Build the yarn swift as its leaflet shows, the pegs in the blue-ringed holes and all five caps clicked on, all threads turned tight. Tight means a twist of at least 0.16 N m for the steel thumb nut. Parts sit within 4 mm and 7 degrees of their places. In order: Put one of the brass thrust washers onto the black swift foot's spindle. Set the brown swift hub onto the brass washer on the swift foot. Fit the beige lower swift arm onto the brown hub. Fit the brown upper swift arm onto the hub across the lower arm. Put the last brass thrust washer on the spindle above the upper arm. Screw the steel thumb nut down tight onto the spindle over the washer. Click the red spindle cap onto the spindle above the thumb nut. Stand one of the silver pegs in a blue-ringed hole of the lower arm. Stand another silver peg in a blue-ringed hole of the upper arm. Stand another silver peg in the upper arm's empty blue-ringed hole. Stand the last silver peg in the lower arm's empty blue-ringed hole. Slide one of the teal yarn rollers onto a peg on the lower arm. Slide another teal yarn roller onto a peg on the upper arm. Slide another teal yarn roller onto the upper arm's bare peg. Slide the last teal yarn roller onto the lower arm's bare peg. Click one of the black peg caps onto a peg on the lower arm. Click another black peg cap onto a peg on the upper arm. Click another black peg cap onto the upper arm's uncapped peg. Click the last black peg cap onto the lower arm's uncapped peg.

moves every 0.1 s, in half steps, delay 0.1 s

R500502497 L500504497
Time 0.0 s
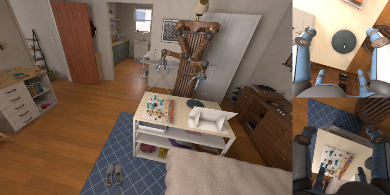C532 R571658690500600499581500441195t500390679i609500679m500609679r391500679e666607730 L681667599500600500419500559196t500610679i610500679m500390679r390500679e681620699

Ri503500499r497500499
Ri513500494r487500494
R496504501i523500489r477500489
Ri526500486r474500486 L496502499
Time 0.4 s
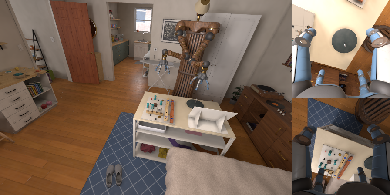C532 R572658690500600499581500441195t500390679i622500674m500609679r378500674e666607731 L681667599500600500420500559196t500610679i610500679m500390679r390500679e681621700

Ri521500486r479500486
Ri513500490r487500490
Ri505500496r495500496
Ri505500496r495500496
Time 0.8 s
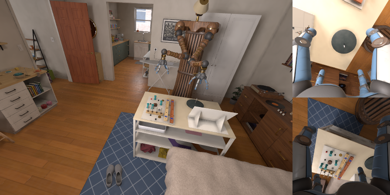C532 R571658691500600499580500441195t500390679i642500661m500609679r358500661e665607731 L680667600500600500420500560196t500610679i610500679m500390679r390500679e680620699

Ri504500496r496500496
hold
R497502497i503500497r497500497
R494502500500502500500
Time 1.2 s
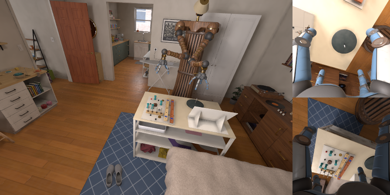C532 R571658690500600500581500441195t500390679i643500661m500609679r357500661e665607731 L680667599500600500420500559196t500610679i610500679m500390679r390500679e680620699

R493500501500504503500
R490498501500506503500i504500496r496500496e493510507
R489496500500508503500e487512507
R484494501497510503500e487512507
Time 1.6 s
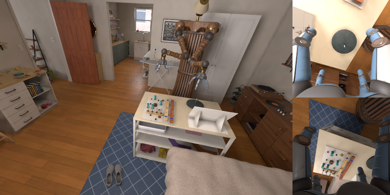C532 R569657691498600499578501437195t500390679i643500660m500609679r357500660e664608731 L680667599500600500420500559196t500610679i610500679m500390679r390500679e680620699

R483492503496510504500i503500497r497500497e486514508
R480492506497512506500e484516510
R477492506497514506500i503500497r497500497e482516510
R476490504497514506500e480516511
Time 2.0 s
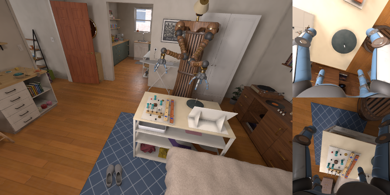C532 R564654693494600497572502430195t500390679i643500661m500609679r358500661e661611733 L680667599500600500420500559196t500610679i610500679m500390679r390500679e680620699

R476488507497516506500e479518513
R474486508496518507500i503500497r497500497e479520515
R474486508496518507500e477522517
R474484508494518508500e476522518
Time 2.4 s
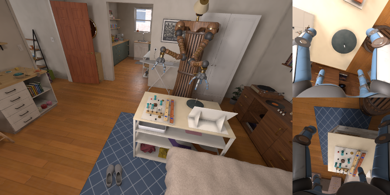C532 R559651695489599495562503421195t500390679i641500662m500609679r359500662e657615736 L680667599500600500420500559196t500610679i610500679m500390679r390500679e680620699

R473484510493520507500i503500497r497500497e474524520
R473482510493522507500e473524521
R474482511493522507500i503500497r497500497e473526524
R476480510491522508500i503500497r497500497e473526527
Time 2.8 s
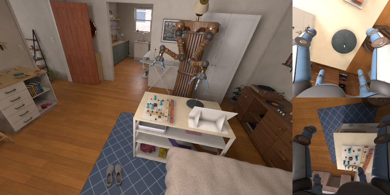C532 R552646698482598492548502412195t500390679i640500663m500609679r360500663e652619740 L680667599500600500420500559196t500610679i610500679m500390679r390500679e680620699

R477482511491524508500i503500497r497500497e473528530
R480482511490524507500i503500497r497500497e472528531
R482482513490522507500e472528534
R486480511490522507500i505500496r495500496e472528537
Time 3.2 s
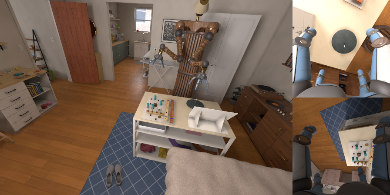C532 R548641701475596490531498405195t500390679i637500665m500609679r363500665e647625746 L680667599500600500420500559196t500610679i610500679m500390679r390500679e680620699

R489482511489524506500e471530539
R493484513487524504500i506500495r494500495e473530541
R497486511487522504500i505500496r495500496e473530544
R501488510487522504500i504500496r496500496e474530545
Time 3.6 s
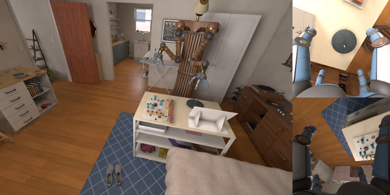C532 R546636704469594486513490401195t500390679i643500660m500609679r357500661e642631754 L680667599500600500420500559196t500610679i610500679m500390679r390500679e680620699

R504490510486522503500r497500497e476530549
R511492509486520503500e476528552
R516494504486520500500e474526554
R517496497487516499500e473522547
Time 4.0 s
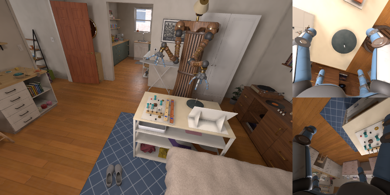C532 R548634707464592482497479402195t500390679i646500658m500609679r354500658e637637765 L680667599500600500420500560196t500610679i610500679m500390679r390500679e680620699

R517498483490506499500e473516538
R514500472494498500500e473510527
R512502463497494500500e474506517
R512502460497492500500e473504513
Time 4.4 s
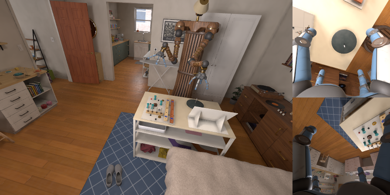C532 R551633702464591478495475403195t500390679i646500658m500609679r354500658e632638770 L680667599500600500420500560196t500610679i610500679m500390679r390500679e680620699

R513502462499492501500e474504514
R513506465500492500500e474502517
R514510466500490500500e474502517
R517512466499490499500e476504518
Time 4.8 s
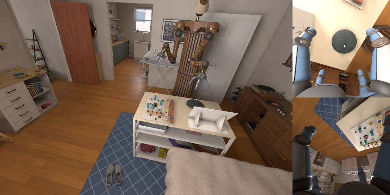C532 R554633695465590476501475403195t500390679i646500658m500609679r354500658e627638771 L680667599500600500420500560196t500610679i610500679m500390679r390500679e680620699

R519516468500492500500e476506518
R519518470501492499500e477504520
R521522473503490497500e479504521
R523526475503490497500e480504523
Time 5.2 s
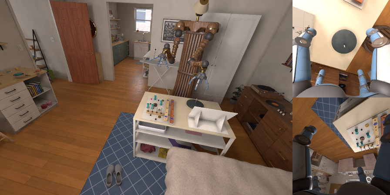C532 R558637689467591475507476403195t500390679i646500658m500609679r354500658e623639774 L680667599500600500420500560196t500610679i610500679m500390679r390500679e680620699

R526530478503492497500e480506525
R527532482504492496500e480506525
R527536485504492496500e481506524
R528540486506492494500e483506525
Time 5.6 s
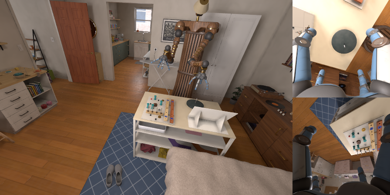C532 R564644685470592476512479403195t500390679i646500658m500609679r354500658e618639778 L680667599500600500420500559196t500610679i610500679m500390679r390500679e680620699

R531540489506492494500e484504527
R528536492506494494500e484504527
R521518490500498494500e479502521
R509492486494502494500e469496517
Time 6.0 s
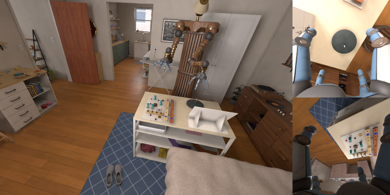C532 R570650684474594478515482403195t500390679i646500658m500609679r354500658e614640781 L680667599500600500420500560196t500610679i610500679m500390679r390500679e680620699

R496464484487508496500e459490512
R487442484483510494500e452488511
R485432487480512494500e449486511
R482430490480512494500e446484514
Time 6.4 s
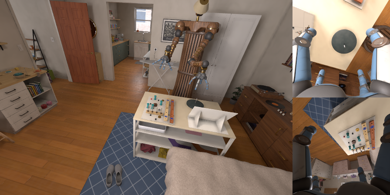C532 R568638681475592469507470405195t500390679i646500658m500609679r354500658e604636782 L680667599500600500420500559196t500610679i610500679m500390679r390500679e680620699

R483432497482512496500e443482519
R486436503483510494500e443480525
R489444508486510494500e445480529
R493450513489510494500e445480532
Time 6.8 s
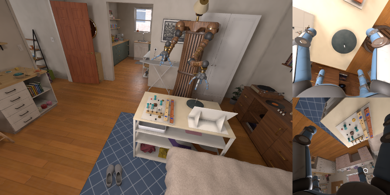C532 R565624682475588460498458409195t500390679i646500658m500609679r354500658e591631785 L680667599500600500420500560196t500610679i610500679m500390679r390500679e680620699

R496456518489508494500e446480536
R496462521492508494500e449480542
R497470525494508494500e450478544
R496476530496506493500e450478549
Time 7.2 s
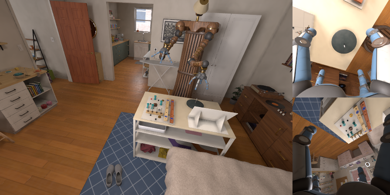C532 R564615688474586455490452413195t500390679i646500658m500609679r354500658e580626792 L680667599500600500420500560196t500610679i610500679m500390679r390500679e680620699

R493482532497506494500e452478553
R487486532499508496500e454474556
R483490534500508494500e456472561
R480494537503506494500e459472563
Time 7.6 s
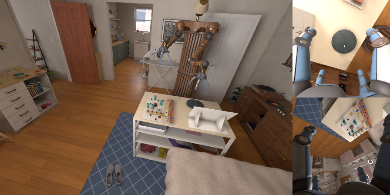C532 R561611696474586455483450415195t500390679i646500658m500609679r354500658e569620802 L680667599500600500420500560196t500610679i610500679m500390679r390500679e680620699

R479498538503506494500e461472566
R477502539504506496500e464470569
R479506544506506494500e467470572
R481508547506508494500e471470573
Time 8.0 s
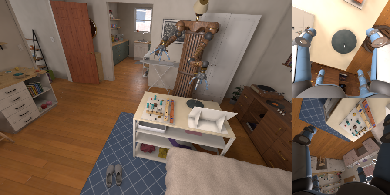C532 R557611706475587458477453415195t500390679i646500658m500609679r354500658e561613814 L680667599500600500420500560196t500610679i610500679m500390679r390500679e680620699

R483510548506508494500e477472576
R486514548507508493500e480470576
R487516549509508492500e484470578
R490518552509508492500e488470576
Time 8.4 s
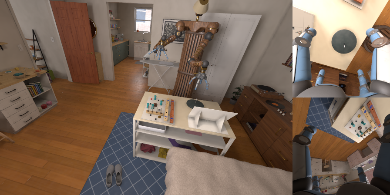C532 R553614718476590464469457415195t500390679i646500658m500609679r354500658e556606827 L680667599500600500420500560196t500610679i610500679m500390679r390500679e680620699

R491520554510510493500e492470578
R491520554510510493500e495470578
R494520554509510492500e500472576
R498520555510510490500e502474576
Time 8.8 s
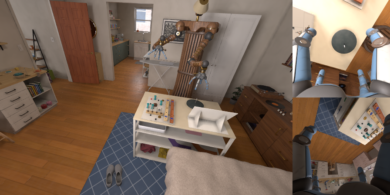C532 R551618731478593471461464415195t500390679i646500658m500609679r354500658e553599840 L680667599500600500420500560196t500610679i610500679m500390679r390500679e680620699

R500520554510510490500e505472574
R500522554510510490500e508472574
R501522552510510490500e511472574
R504520552510512490500e514474571
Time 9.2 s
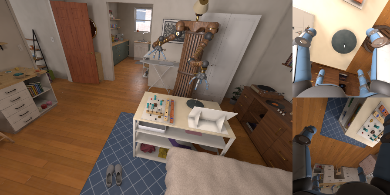C532 R552622744482596478452472417195t500390679i646500658m500609679r354500658e553593852 L680667599500600500420500560196t500610679i610500679m500390679r390500679e680620698

R505518551509512492500e517474568
R507518550509510492500e518476567
R508518548510510490500e518476564
R508518545510510490500e519476562
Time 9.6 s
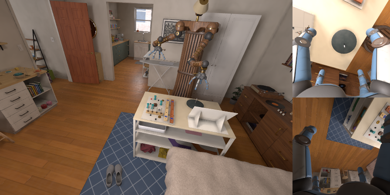C532 R553626757487598485443481420195t500390679i646500658m500609679r354500658e555588862 L680667600500600500420500560196t500610679i610500679m500390679r390500679e680620698

R508516542509510492500e522478560
R510514541507510493500e524478558
R511514540507508493500e525480557
R511512537507508493500e524482550
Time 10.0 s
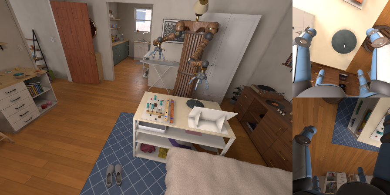C532 R555629767491599491437488424195t500390679i646500658m500609679r354500658e557583871 L680667599500600500420500560196t500610679i610500679m500390679r390500679e680620698

R510512533507508493500e524482547
R510510530507508493500e522482545
R510510527506508494500e524482544
R510510524506506494500e524486541
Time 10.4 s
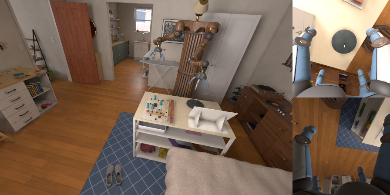C532 R558631775496600496432494427195t500390679i646500658m500609679r354500658e560580877 L680667599500600500420500560196t500610679i610500679m500390679r390500679e680620698

R508508520506506494500e522488537
R508506517504506496500e522490534
R507506513503504497500e522490534
R507506510503504497500e521490533
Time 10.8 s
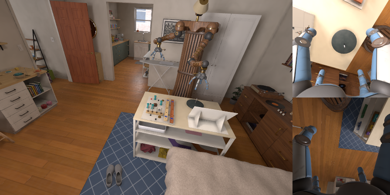C532 R559632780498600499429498430195t500390679i646500658m500609679r354500658e561578880 L680667599500600500420500560196t500610679i610500679m500390679r390500679e680620698

R504504507
R503502503501502499500
R503502500
R501502499501500499500
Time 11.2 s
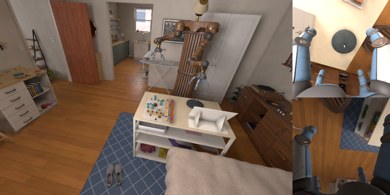C532 R560633782500600499427499431195t500390679i646500658m500609679r354500658e562577882 L680667599500600500420500560196t500610679i610500679m500390679r390500679e680620698

hold
hold
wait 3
R501504493
hold
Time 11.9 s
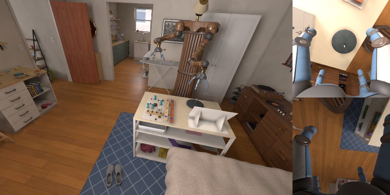C532 R560633782500600500428500431195t500390679i646500658m500609679r354500658e562577881 L680667599500600500420500560196t500610679i610500679m500390679r390500679e680620698

R500502494
hold
hold
Rt500504500m500496500e511484523 L516496496
Rt500510500m500491500e507472524 L534488495500498500500
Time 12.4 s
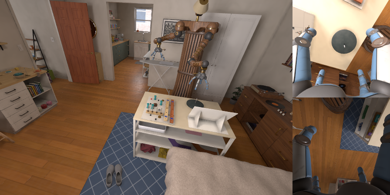C532 R560633782500600500428500431195t500391679i646500658m500609679r354500658e561576881 L680667599500600500420500560196t500610679i610500679m500390679r390500679e680620698

Rt500512500m500489500 L557478492500494500500
Rt500510500m500489500 L574470489500492500500
Rt500507500m500489500 L588464492501486499500e499494490
Rt500505500m500489500 L596460495501480499500e473474487
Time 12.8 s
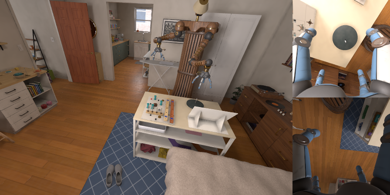C532 R560633782500600500428500431171t500405679i646500658m500595679r354500658e561574882 L694661599500600499417501556196t500610679i610500679m500390679r390500679e682620695

Rt500505500m500489500 L598458499503476500500e455456483
Rt500506500m500489500 L599458503501472499500e449444477
Rt500507500m500489500 L598456508501468499500e448434473
Rt500508500m500489500 L598456510503466497500e451426467
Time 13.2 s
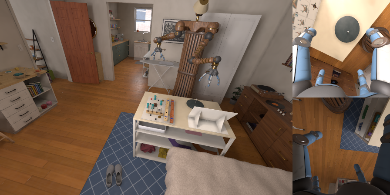C532 R560633782500600500428500431150t500412679i646500658m500581679r354500658e561574882 L715650600499600499408499539196t500610679i610500679m500390679r390500679e674607687

Rt500508500m500489500 L599456515503466497500e454416462
Rt500508500m500489500 L599456518501468496500e458408457
Rt500508500m500488500 L595456522501468496500e463398455
Rt500508500m500488500 L593454526503466497500e473390450
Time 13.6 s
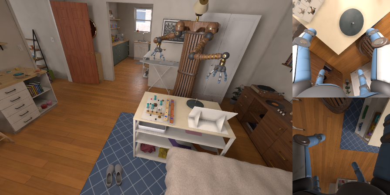C532 R560633782500600500428500431126t500422679i646500658m500568679r354500658e561574882 L736640604499600499401499515196t500610679i610500679m500390679r390500679e668587674

Rt500508500m500488500 L592454530503466497500e490406453
Rt500510500m500487500 L592454533503466497500e506436460
Rt500512500m500487500 L592452536503468497500e510430459
Rt500512499m500487494 L589452539503468497500e514434460
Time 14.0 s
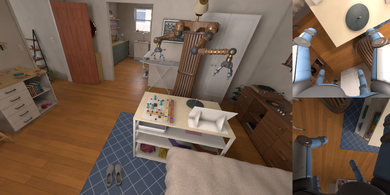C532 R560633782500600500428500431099t500434679i646500658m500553679r354500658e561574882 L756629612499600499401499489196t500610679i610500679m500390679r390500679e671569661

Rt500513499m500487488 L585452543503466497500e523456466
Rt500512500m500489487 L582452546503466497500e527472470
Rt500511498m500495493 L576454546501470499500e527450468
Rt500511493m500496495 L570456546501472499500e526426466
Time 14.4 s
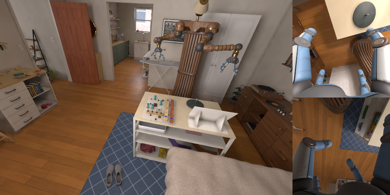C532 R560633782500600500428500431066t500451679i646500658m500536667r354500658e561574882 L775617622500600500406500465196t500610679i610500679m500390679r390500679e680559652

Rt500511490 L568456551503474500500e528440469
Rt500510489 L568454554503476500500e538460471
Rt500505493 L563454553501480499500
Rt500502496 L558458550501484499500
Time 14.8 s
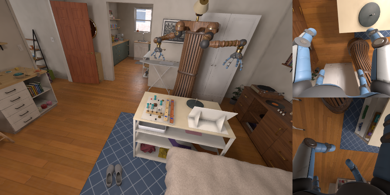C532 R560633782500600500428500431049t500465667i646500658m500534663r354500658e561574882 L789607634499600500414499448196t500610679i610500679m500390679r390500679e690549644

Rt500501497 L548464546501490499500e530462482
Rt500501501i499500501m500497498r501500501 L538470538e520434486
Rt500503501i495500505m500491495r505500505 L527478527503498500500e513440490
Rt500500499i501500500m500501500r499500500 L518486518
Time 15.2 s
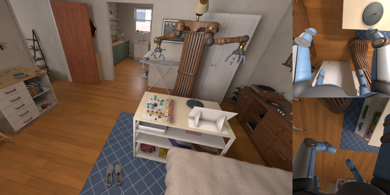C532 R560633782500600500428500431046t500466665i645500658m500532662r355500658e561574882 L799598645500600499418499443196t500610679i610500679m500390679r390500679e698539640

Rt500500498 L510496507501498499500
hold
Rm500502501
hold
